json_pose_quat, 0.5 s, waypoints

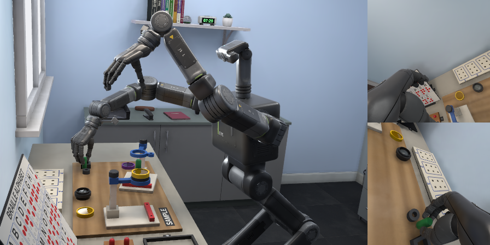R 641 -210 61, 0 -1 -100, 82 58 0, 13, tips 15 32 125, 24 61 125, 6 59 126, -10 40 66, -21 39 60. L 595 178 443, 0 0 -100, -100 0 0, 96, tips 15 12 123, 21 -106 124, 4 -106 125, -13 -107 122, -28 -104 102. Base. Camera 973 1408 669, -42 -87 -25, -91 41 7
{"right": {"position": [0.641, -0.210, 0.061], "rotation": [0.003, 0.459, 0.889, -0.003], "gripper": 0.013, "thumb": [0.015, 0.032, 0.125], "index": [0.024, 0.061, 0.125], "middle": [0.006, 0.059, 0.126], "ring": [-0.010, 0.040, 0.066], "little": [-0.021, 0.039, 0.060]}, "left": {"position": [0.595, 0.178, 0.443], "rotation": [0.001, -0.708, 0.707, 0.000], "gripper": 0.096, "thumb": [0.015, 0.012, 0.123], "index": [0.021, -0.106, 0.124], "middle": [0.004, -0.106, 0.125], "ring": [-0.013, -0.107, 0.122], "little": [-0.028, -0.104, 0.102]}, "base": [0.000, 0.000, 0.000]}

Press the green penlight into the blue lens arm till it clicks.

{"right": {"position": [0.634, -0.201, 0.086], "rotation": [0.000, 0.459, 0.888, -0.002], "gripper": 0.000, "thumb": [0.016, 0.041, 0.122], "index": [0.024, 0.059, 0.125], "middle": [0.006, 0.054, 0.124], "ring": [-0.010, 0.040, 0.063], "little": [-0.021, 0.039, 0.057]}, "left": {"rotation": [-0.001, -0.708, 0.707, 0.001]}}
